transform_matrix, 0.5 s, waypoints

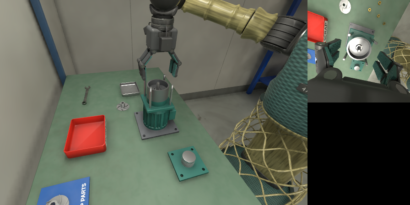R 644 -259 999, 1 -1 -100, -99 15 -1, 97. Camera 869 151 1234, -37 -70 -61, -90 43 5
matrix: -0.149 -0.989 0.007 0.644 -0.989 0.149 -0.006 -0.259 0.005 -0.007 -1.000 0.999; gripper: 0.097

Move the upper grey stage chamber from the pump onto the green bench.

matrix: -0.150 -0.989 0.002 0.643 -0.989 0.150 0.001 -0.257 -0.001 -0.002 -1.000 0.952
